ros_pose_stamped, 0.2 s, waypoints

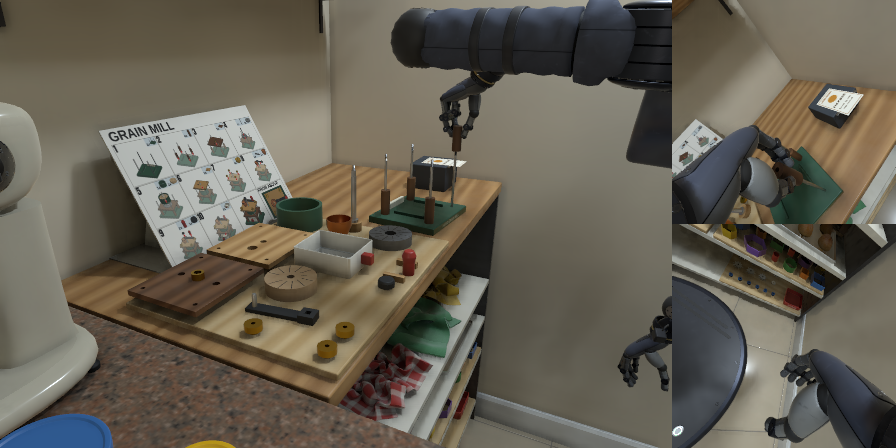R 96 -290 488, -37 0 -93, 93 0 -37, 60, tips 15 9 125, 21 84 126, 4 85 125, -12 85 122, -28 87 109. L 529 -19 1106, 4 0 -100, -100 0 -4, 12, tips 14 -32 124, 23 -57 125, 7 -62 125, -11 -43 56, -22 -42 51. Camera -155 956 1308, 71 -61 -35, -65 -76 -1
right_pose: {position: {x: 0.0957, y: -0.2903, z: 0.4877}, orientation: {x: -0.695, y: -0.694, z: 0.133, w: 0.135}}
right_gripper: {position: 0.0603}
right_thumb: {thumb_x: 0.0150, thumb_y: 0.0092, thumb_z: 0.1245}
right_index: {index_x: 0.0210, index_y: 0.0844, index_z: 0.1257}
right_middle: {middle_x: 0.0041, middle_y: 0.0847, middle_z: 0.1254}
right_ring: {ring_x: -0.0124, ring_y: 0.0849, ring_z: 0.1217}
right_little: {little_x: -0.0275, little_y: 0.0867, little_z: 0.1094}
left_pose: {position: {x: 0.5294, y: -0.0193, z: 1.1064}, orientation: {x: -0.707, y: 0.707, z: -0.014, w: 0.014}}
left_gripper: {position: 0.0123}
left_thumb: {thumb_x: 0.0140, thumb_y: -0.0322, thumb_z: 0.1238}
left_index: {index_x: 0.0233, index_y: -0.0570, index_z: 0.1246}
left_middle: {middle_x: 0.0069, middle_y: -0.0620, middle_z: 0.1252}
left_ring: {ring_x: -0.0105, ring_y: -0.0426, ring_z: 0.0557}
left_little: {little_x: -0.0223, little_y: -0.0416, little_z: 0.0506}

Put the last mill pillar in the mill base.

right_pose: {position: {x: 0.0958, y: -0.2903, z: 0.4876}, orientation: {x: -0.695, y: -0.694, z: 0.133, w: 0.135}}
right_gripper: {position: 0.0601}
right_thumb: {thumb_x: 0.0152, thumb_y: 0.0090, thumb_z: 0.1245}
right_index: {index_x: 0.0210, index_y: 0.0837, index_z: 0.1256}
right_middle: {middle_x: 0.0040, middle_y: 0.0842, middle_z: 0.1254}
right_ring: {ring_x: -0.0125, ring_y: 0.0854, ring_z: 0.1217}
right_little: {little_x: -0.0275, little_y: 0.0865, little_z: 0.1094}
left_pose: {position: {x: 0.5295, y: -0.0194, z: 1.0972}, orientation: {x: -0.707, y: 0.706, z: -0.014, w: 0.014}}
left_gripper: {position: 0.0000}
left_thumb: {thumb_x: 0.0136, thumb_y: -0.0418, thumb_z: 0.1208}
left_index: {index_x: 0.0231, index_y: -0.0572, index_z: 0.1245}
left_middle: {middle_x: 0.0062, middle_y: -0.0520, middle_z: 0.1212}
left_ring: {ring_x: -0.0107, ring_y: -0.0428, ring_z: 0.0556}
left_little: {little_x: -0.0219, little_y: -0.0416, little_z: 0.0504}
